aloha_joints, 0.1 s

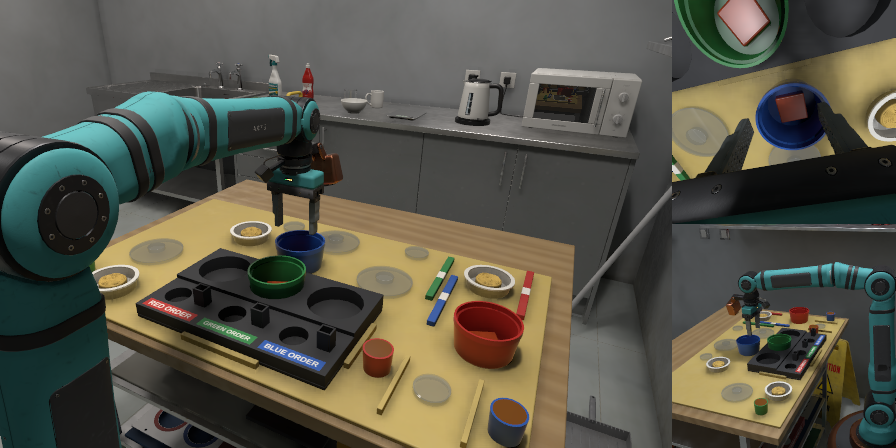R joints 0 0 97 0 83 6, 652 -1 128, -1 0 -100, 11 99 0, 75. Camera -148 -383 527, 86 31 -41, 35 -94 2
[0.002, -0.008, 1.699, 0.000, 1.454, 0.108, 0.68]

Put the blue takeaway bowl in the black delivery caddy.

[-0.004, 0.041, 1.671, 0.001, 1.429, 0.114, 0.68]
